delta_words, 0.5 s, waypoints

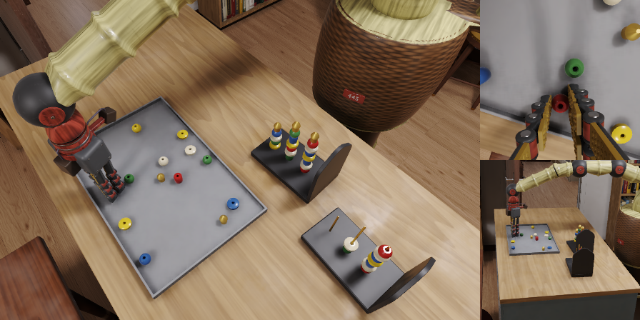R -294 639 353, 1 100 1, 88 0 -47, 20. Base. Camera 668, 0 83 55, 100 0 0

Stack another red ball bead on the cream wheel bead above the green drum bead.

R right 20 up 63 near 5 ccw 3 close 3 B500500500
